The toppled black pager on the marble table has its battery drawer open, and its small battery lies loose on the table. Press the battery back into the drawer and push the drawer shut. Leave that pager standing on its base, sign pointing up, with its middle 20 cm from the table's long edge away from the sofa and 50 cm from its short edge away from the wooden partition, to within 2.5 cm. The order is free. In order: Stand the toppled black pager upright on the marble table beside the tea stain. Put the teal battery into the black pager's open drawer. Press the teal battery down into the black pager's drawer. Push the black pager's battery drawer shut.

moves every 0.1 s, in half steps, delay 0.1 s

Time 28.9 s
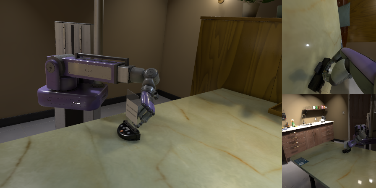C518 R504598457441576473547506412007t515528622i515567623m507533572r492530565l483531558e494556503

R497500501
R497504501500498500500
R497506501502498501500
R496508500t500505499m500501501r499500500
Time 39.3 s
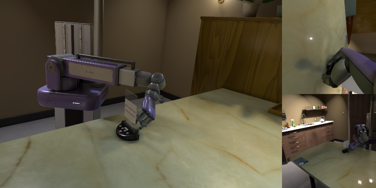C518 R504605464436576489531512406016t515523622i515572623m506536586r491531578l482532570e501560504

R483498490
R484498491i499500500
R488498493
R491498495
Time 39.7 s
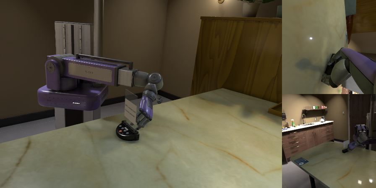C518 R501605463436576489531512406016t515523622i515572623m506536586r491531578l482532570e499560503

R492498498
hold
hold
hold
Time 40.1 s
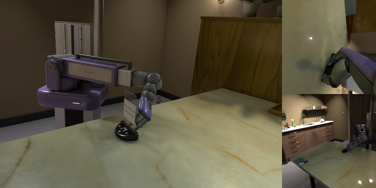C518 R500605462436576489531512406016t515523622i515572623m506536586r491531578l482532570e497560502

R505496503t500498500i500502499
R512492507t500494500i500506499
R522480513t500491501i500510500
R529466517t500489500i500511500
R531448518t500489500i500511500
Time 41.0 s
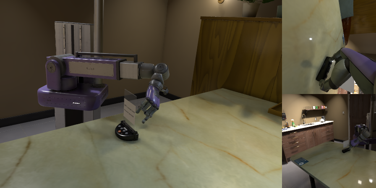C518 R509592467436576488532512406044t515504622i515591622m506536586r491531578l482532570e505549506

R510462506t500489500i500509497
R503482502t500493500
R500492500
hold
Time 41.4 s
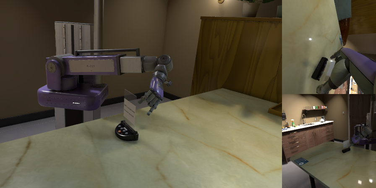C518 R511583468436576489531512406063t515491622i515602619m506536586r491531578l482532570e508543507

hold
hold
hold
hold
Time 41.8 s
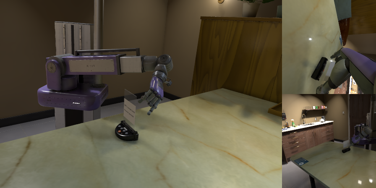C518 R511583468436576489531512406064t515490622i515603619m506536586r491531578l482532570e508542507

hold
hold
hold
hold
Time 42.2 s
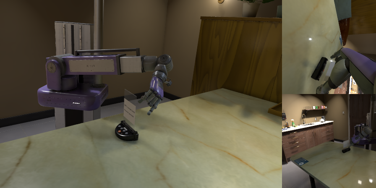C518 R511583468436576489531512406064t515490622i515603619m506536586r491531578l482532570e508542507

done
